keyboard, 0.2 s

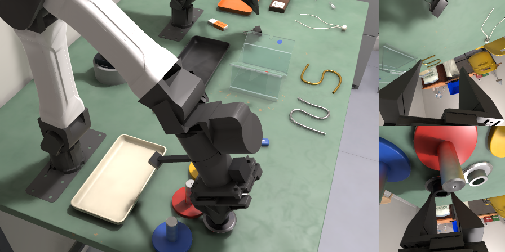R 60 622 432, 45 87 -19, 40 -1 92, 31. L 212 537 1036, 55 79 -27, 78 -37 51, 75. Camera 657, 1 69 72, 100 -1 0

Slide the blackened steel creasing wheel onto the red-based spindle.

R> a1 r37 w2 k1 q1 l3 x10
